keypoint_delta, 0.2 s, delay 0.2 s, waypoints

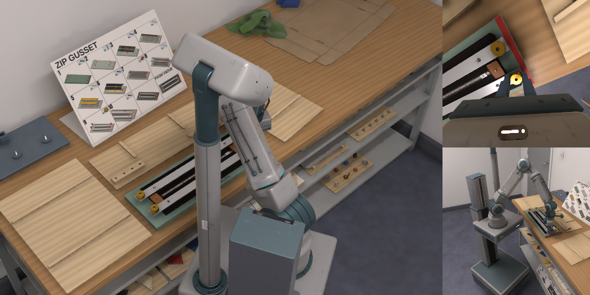R 98 1335 1296, 0 100 1, 95 0 31, 25. Base. Camera 1379, 0 72 69, 100 0 0

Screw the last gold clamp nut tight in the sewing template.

R500500500510500504492500497 B500500501
